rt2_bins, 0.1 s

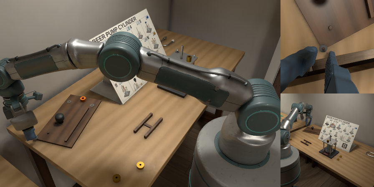R 619 432 36, -15 4 -99, -94 30 16, 21. Base. Camera -65 611 695, 52 -58 -62, -75 -66 0

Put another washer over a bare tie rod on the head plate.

0 128 128 128 128 128 128 195 128 128 128
